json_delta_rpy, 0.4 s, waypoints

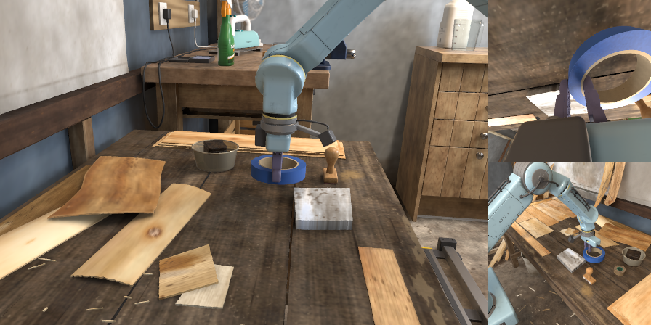R 632 -9 57, 1 0 -100, 0 -100 0, 18. Camera 594 764 350, 12 -94 -33, -99 -14 1

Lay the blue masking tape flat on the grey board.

{"arm": {"position": {"x": -66.5, "y": 63.8, "z": 10.5}, "rotation": {"roll": -0.1, "pitch": 0.0, "yaw": -0.1}, "grip": 0.00}}
